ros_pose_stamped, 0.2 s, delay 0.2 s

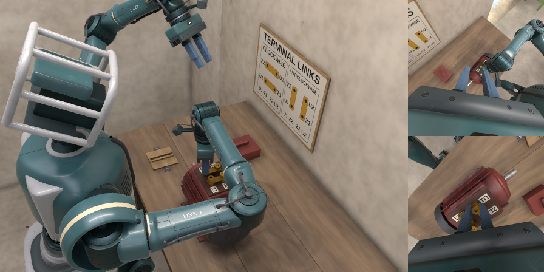R 388 26 216, 0 0 -100, 42 91 0, 18. L 433 145 515, 31 -54 -78, -86 -51 1, 29. Base. Camera 37 -758 1074, 31 70 -65, 92 -40 0
right_pose: {position: {x: 0.3882, y: 0.0264, z: 0.2159}, orientation: {x: -0.216, y: -0.976, z: -0.002, w: 0.001}}
right_gripper: {position: 0.0179}
left_pose: {position: {x: 0.4331, y: 0.1452, z: 0.5146}, orientation: {x: 0.820, y: -0.468, z: 0.284, w: 0.167}}
left_gripper: {position: 0.0287}
base: {forward: 0.0000, left: 0.0000, turn_left: 0.000}

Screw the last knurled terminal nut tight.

right_pose: {position: {x: 0.3917, y: 0.0243, z: 0.2158}, orientation: {x: -0.656, y: -0.755, z: -0.003, w: -0.003}}
right_gripper: {position: 0.0119}
left_pose: {position: {x: 0.4337, y: 0.1447, z: 0.5143}, orientation: {x: 0.820, y: -0.468, z: 0.284, w: 0.167}}
base: {forward: 0.0000, left: -0.0001, turn_left: 0.000}
